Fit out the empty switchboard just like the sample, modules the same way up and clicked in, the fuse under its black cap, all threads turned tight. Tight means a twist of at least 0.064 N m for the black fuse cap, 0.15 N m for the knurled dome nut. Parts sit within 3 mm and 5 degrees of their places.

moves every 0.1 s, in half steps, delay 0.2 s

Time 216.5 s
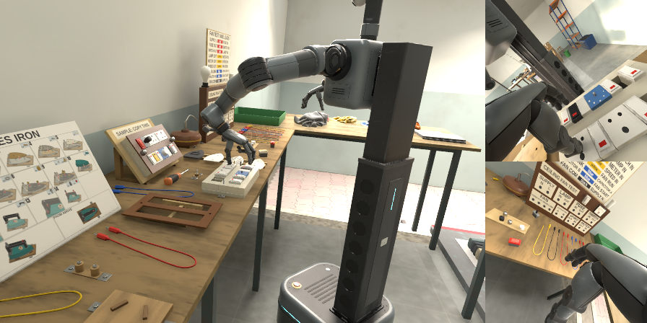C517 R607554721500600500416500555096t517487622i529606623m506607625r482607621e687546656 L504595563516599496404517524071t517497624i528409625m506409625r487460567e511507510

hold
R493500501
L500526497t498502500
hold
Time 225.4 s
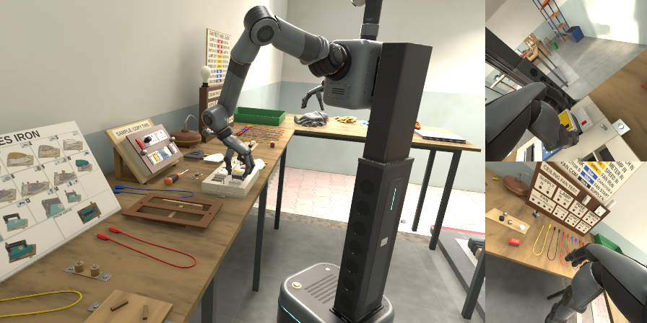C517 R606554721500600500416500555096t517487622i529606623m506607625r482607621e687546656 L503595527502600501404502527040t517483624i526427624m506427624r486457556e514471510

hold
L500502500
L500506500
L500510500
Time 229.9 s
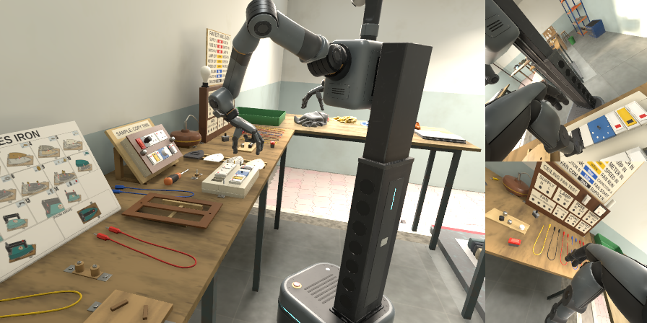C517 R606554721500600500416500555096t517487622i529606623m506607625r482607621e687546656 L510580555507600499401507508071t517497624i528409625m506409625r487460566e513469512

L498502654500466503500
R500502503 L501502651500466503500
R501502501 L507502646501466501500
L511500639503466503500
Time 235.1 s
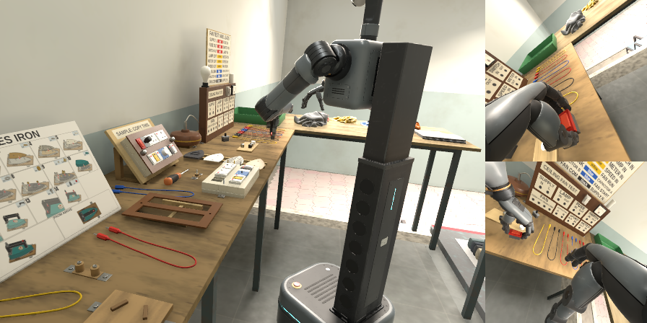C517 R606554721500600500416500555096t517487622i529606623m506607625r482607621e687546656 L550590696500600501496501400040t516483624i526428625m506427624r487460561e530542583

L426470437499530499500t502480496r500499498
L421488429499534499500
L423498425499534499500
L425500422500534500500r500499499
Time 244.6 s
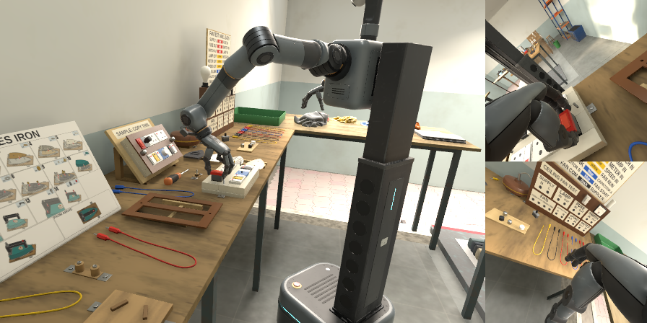C517 R606554721500600500416500555096t517487622i529606623m506607625r482607621e687546656 L484595525502600499403502523040t517483623i526428625m506427625r486457556e514486504

L500510500
L500510500
L503508500
hold
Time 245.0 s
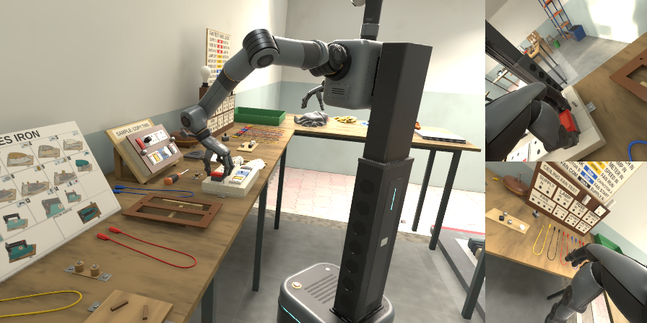C517 R606554721500600500416500555096t517487622i529606623m506607625r482607621e687546656 L484597525502600499403502523040t517484623i526428625m506427625r486457556e514488504

hold
L501504499t501485498i500508498m500506498
L500508500t500495500i500502500m500502500
L500512500t500501500i500499500m500499500
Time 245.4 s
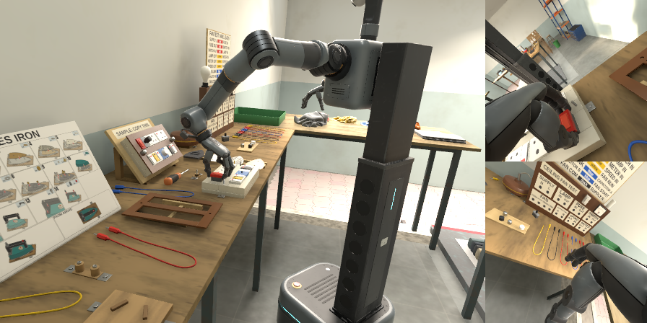C517 R606554721500600500416500555096t517487622i529606623m506607625r482607621e687546656 L484598525502600499403502523040t517484623i526428625m506427625r486457556e514489504

L500512500t500501500i500498500m500498500
L500506500t500501500i500498500m500498500
L500498500t500502500i500497500m500497500
L500482500t500505500i501493500m500493500r500501502
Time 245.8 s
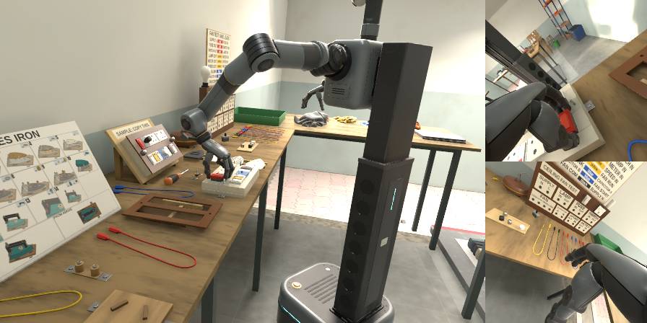C517 R606554721500600500416500555096t517487622i529606623m506607625r482607621e687546656 L484599525502600499403502523044t516486624i526426625m506426625r486457556e514491504

L503470500t501509500i501488500m500489500r500501505
L507468499499500496500t501512500i501485500m500486500r500501505
L514470498498500491500t500508500r500501505
L527480494498500486500t500503500r500501505
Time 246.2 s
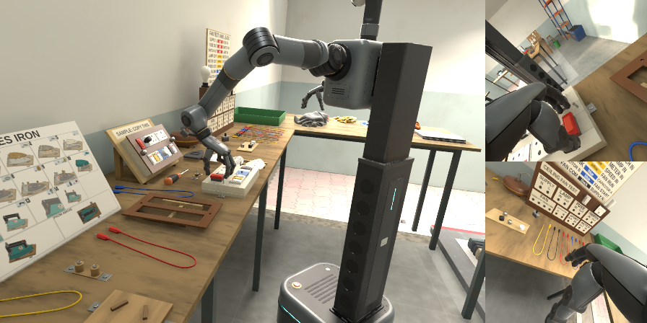C517 R606554721500600500416500555096t517487622i529606623m506607625r482607621e687546656 L485595525502600499403502523059t517492624i527417625m506417625r487458559e514487504

L537488490498500480500r500501505
L533494491498500483500
L524500494499500487500
L514510498499500493500
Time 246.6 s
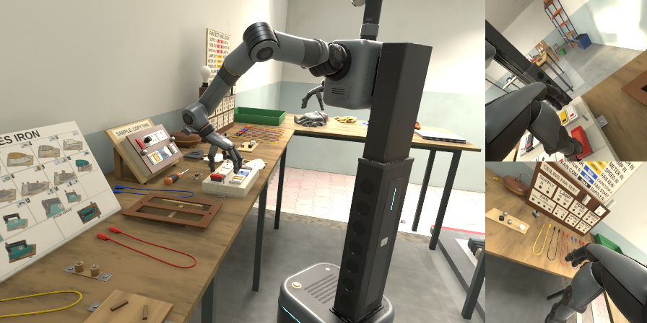C517 R606554721500600500416500555096t517487622i529606623m506607625r482607621e687546656 L491591524514599497404514523072t517497624i528409625m506409625r487459565e514483505

L506520500
L500526500
L501530499
L503532497
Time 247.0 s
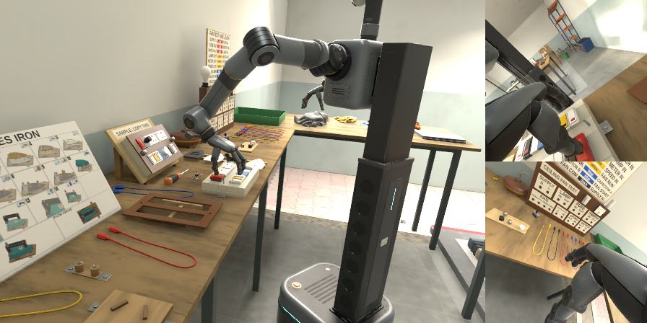C517 R606554721500600500416500555096t517487622i529606623m506607625r482607621e687546656 L494593523517598496404517523073t517498624i528409625m506409625r487459566e514486504

L501530499t499500500
L499524499
Lt499502500
hold
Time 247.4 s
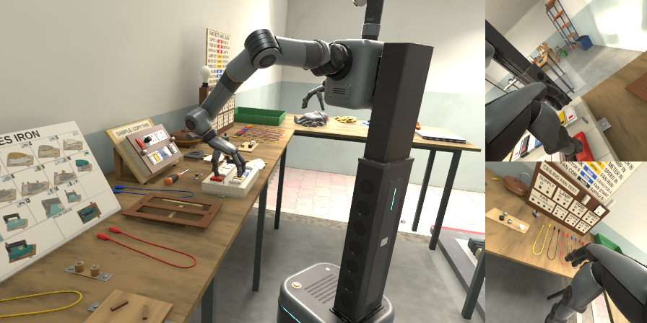C517 R607555721500600500416500555096t517487622i529606623m506607625r482607621e687546656 L494595524514599496404515523070t517496623i528409625m506409625r487459566e514488503

hold
L502512496t498504501
L502498496
L499468499t499504500
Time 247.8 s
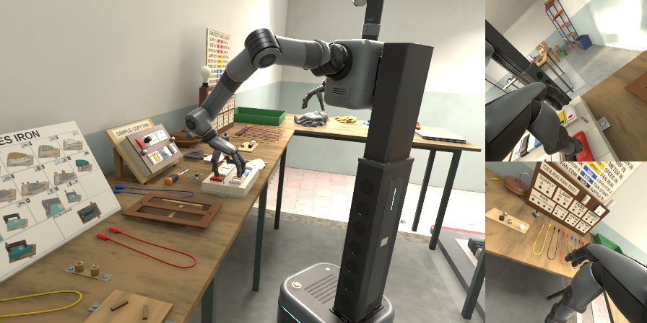C517 R607555721500600500416500555096t517487622i529606623m506607625r482607621e687546656 L494595524513599496404514523070t517496623i528409625m506409625r487459566e514488503

L497436506500498494500
L496420520500494500500t501499500
L496422539501488504500t501498500
L490442569502478509500
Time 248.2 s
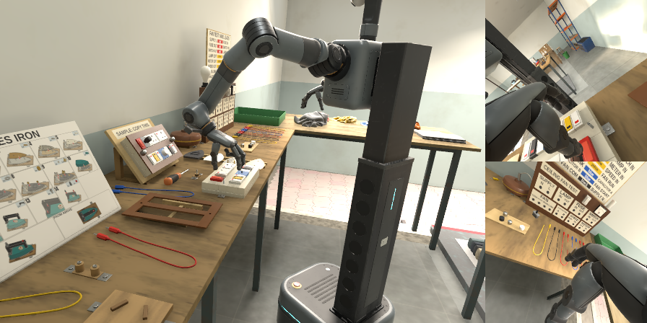C517 R606554721500600500416500555096t517487622i529606623m506607625r482607621e687546656 L493586524516599497404517521074t516500624i528409625m506409625r487459566e514480506

L483466591501470513500
L486482597499468514500
L495492592501470513500
L500498571502476511500
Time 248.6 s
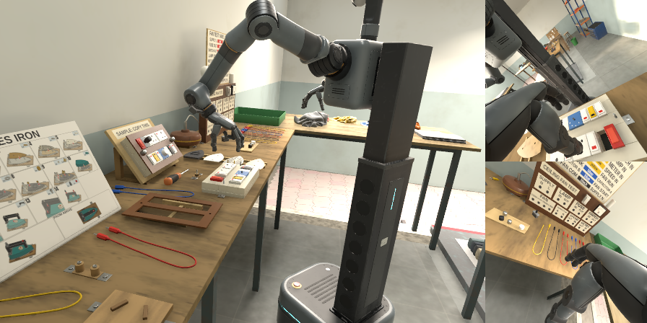C517 R607554721500600500416500555096t517487622i529606623m506607625r482607621e687546656 L490575540508600499400508504072t517498624i528409625m506409625r487459566e514467513

L502498544501486507500
R500500500 L502500520500494503500
R499500499 L500502506501498501500
hold
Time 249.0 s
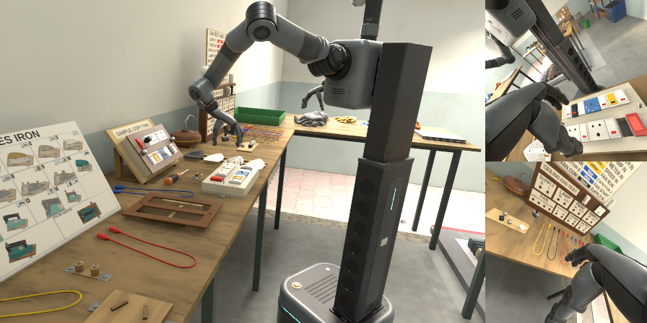C517 R607554721500600500416500555096t517487622i529606623m506607625r482607621e687546656 L490574554501600500401501489072t517498624i528409625m506409625r487459566e513468512

hold
R503500500 L501500501
B494500501
B483500501
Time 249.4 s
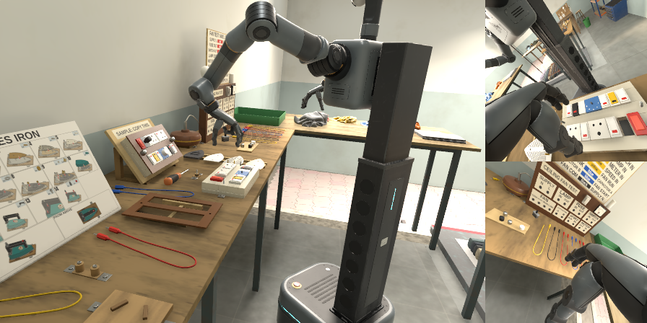C517 R606554721500600500416500555096t517487622i529606623m506607625r482607621e687546656 L490574554501600500401501488072t517498624i528409625m506409625r487459566e513468512

L502498496 B472500501
B461500502
B452500502
B445500502
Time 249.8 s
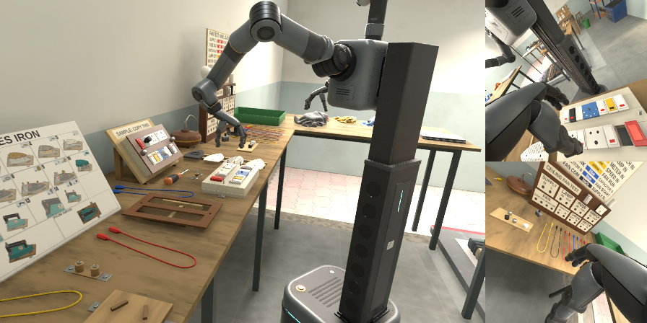C517 R612555715500600500417500555096t517487622i529606623m506607625r482607621e692546651 L495574548501600500401501489072t517498624i528409625m506409625r487459566e517468507

B440500502
B437500501
B436500501
B437500500
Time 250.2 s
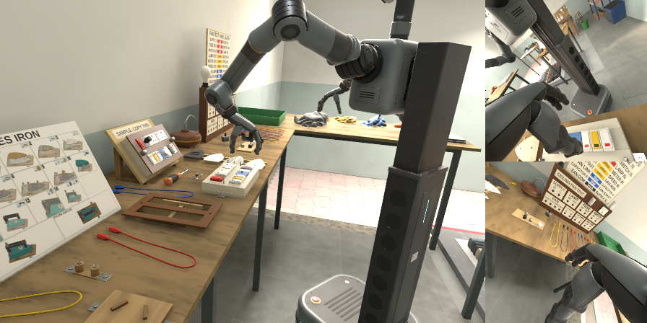C517 R627554694500600500416500555096t517487622i529606623m506607625r482607621e706546632 L510574527501600500401501488072t517498624i528409625m506409625r487459566e532468488

B441500500
B447500500
B456500500
B465500500
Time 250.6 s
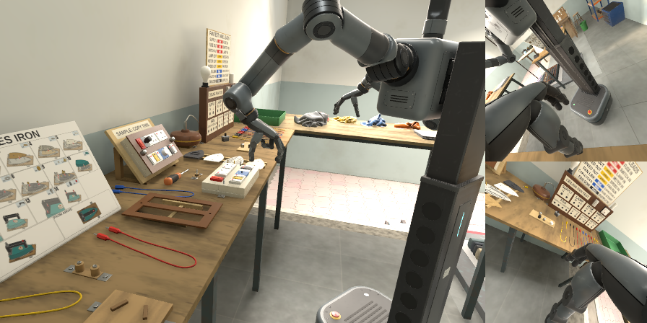C517 R643554672500600500416500555096t517487622i529606623m506607625r482607621e722546610 L527574505501600501401501488072t517498624i528409625m506409625r487459566e548468466

B475500500
B487500500
B499500502
B508500507
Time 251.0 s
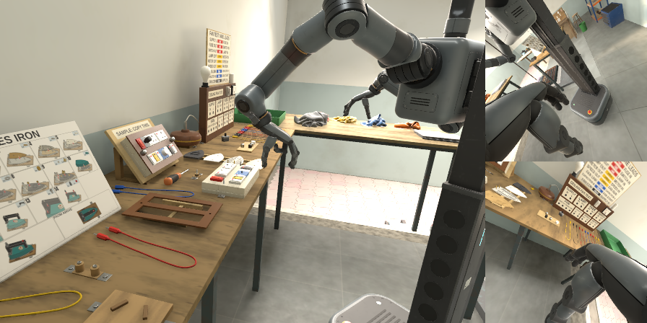C517 R652554661500600501416499555096t517487622i529606623m506607625r482607621e732546597 L535574493501600501401501488072t517498624i528409625m506409625r487459566e558468453

B517500516
B526500526
R496502501 L497502500 B534501535
L497502500 B541501543
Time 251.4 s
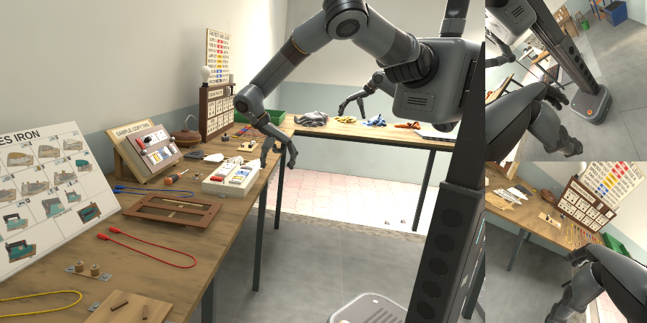C517 R642554664500600500414500551096t517487622i529606623m506607625r482607621e728546601 L533574492501600500401501484072t517498624i528409625m506409625r487459566e558468452

R494502503 L497502500 B547502551
B553502558
R494500500 B559503564
B563503568
